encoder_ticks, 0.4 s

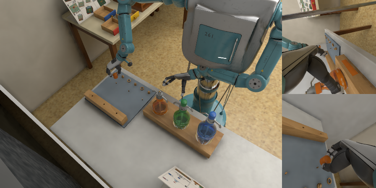R joints 57 83 -106 103 14 -50 120, 334 -543 870, 2 -3 -100, 64 -76 3, 24, tips 16 27 124, 24 66 125, 6 65 125. L joints 28 6 -101 91 -36 -46 8, 268 -156 852, 80 -15 -57, 19 98 0, 96, tips 16 19 119, 21 -113 121, 4 -113 122. Torso joints 421. Base. Camera 970 132 1896, -46 -35 -82, -50 86 -9
2695,2991,845,3225,2205,1478,3414,24,16,27,124,24,66,125,6,65,125,2372,2119,903,3089,1637,1529,2135,96,16,19,119,21,-113,121,4,-113,122,421,0,0,2048

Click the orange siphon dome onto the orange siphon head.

2759,2979,883,3404,2254,1313,3326,9,17,42,120,23,60,123,6,57,123,2372,2119,902,3089,1638,1529,2135,96,15,19,119,21,-116,119,4,-113,122,421,0,0,2048
